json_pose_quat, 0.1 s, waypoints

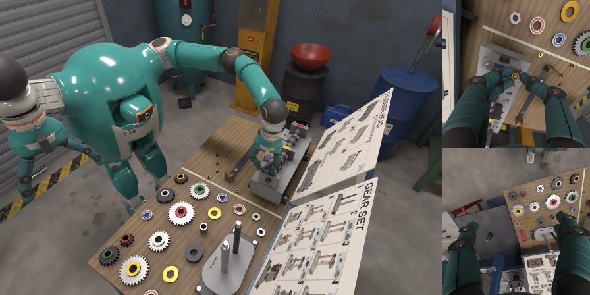R 418 -319 1205, 0 0 -100, 0 100 0, 126, tips 0 -75 146, 12 74 147, -12 74 147. L 618 181 979, -1 -1 -100, -88 -48 1, 7, tips 0 14 146, 12 -11 146, -12 -10 146. Base. Camera 901 -342 1629, -49 53 -70, 73 69 1
{"right": {"position": [0.418, -0.319, 1.205], "rotation": [0.000, 0.000, 1.000, 0.002], "gripper": 0.126, "thumb": [0.000, -0.075, 0.146], "index": [0.012, 0.074, 0.147], "middle": [-0.012, 0.074, 0.147]}, "left": {"position": [0.618, 0.181, 0.979], "rotation": [0.006, 0.860, -0.510, 0.000], "gripper": 0.007, "thumb": [0.000, 0.014, 0.146], "index": [0.012, -0.011, 0.146], "middle": [-0.012, -0.010, 0.146]}, "base": [0.000, 0.000, 0.000]}

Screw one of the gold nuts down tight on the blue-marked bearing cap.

{"right": {"position": [0.418, -0.318, 1.204], "rotation": [0.000, 0.000, 1.000, 0.001]}, "left": {"position": [0.619, 0.180, 0.980], "rotation": [0.002, 0.959, -0.283, -0.003], "gripper": 0.016, "thumb": [0.000, 0.018, 0.146], "index": [0.012, -0.017, 0.146], "middle": [-0.012, -0.016, 0.146]}}
